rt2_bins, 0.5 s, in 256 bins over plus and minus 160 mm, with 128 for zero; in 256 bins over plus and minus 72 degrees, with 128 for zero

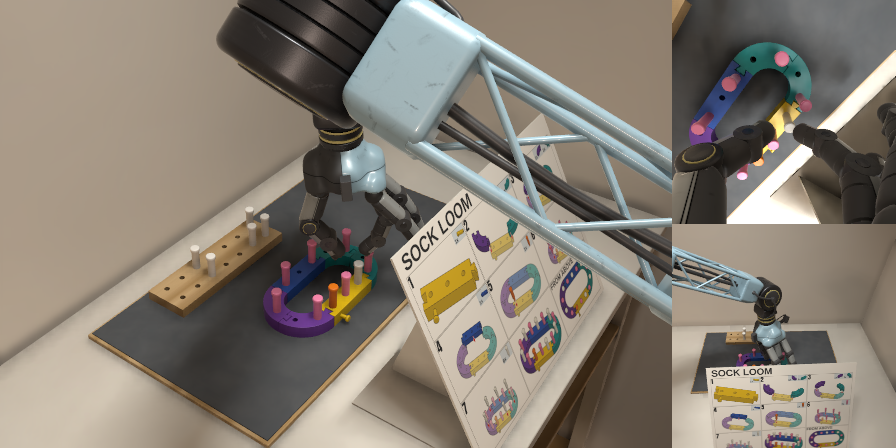R 712 -272 99, -9 -6 -99, -79 -60 11, 19, tips 0 -22 176, 30 102 172, 0 20 177, -30 104 172. Base. Camera 205 522 823, 45 -67 -59, -82 -57 2

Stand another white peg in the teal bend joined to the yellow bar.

0 216 136 140 127 128 128 221 128 128 128 128 139 120 128 129 129 128 137 120 128 128 128
